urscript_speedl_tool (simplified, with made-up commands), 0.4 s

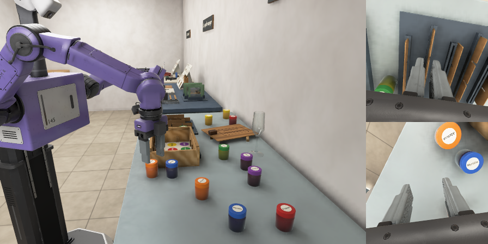R -97 323 682, 0 100 0, 63 0 77, 51. L -128 342 1223, 0 100 0, -7 0 100, 14. Base. Camera 434, 0 30 95, 100 1 0

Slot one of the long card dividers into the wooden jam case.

right: speedl(in_tool([-0.001, 0.000, 0.002, 0.00, 0.01, 0.00]), a=5)
right: rq_move(116)
left: speedl(in_tool([0.005, 0.003, 0.013, 0.00, -0.02, -0.03]), a=5)
left: rq_move(217)
set_base([0.000, 0.000, 0.000])
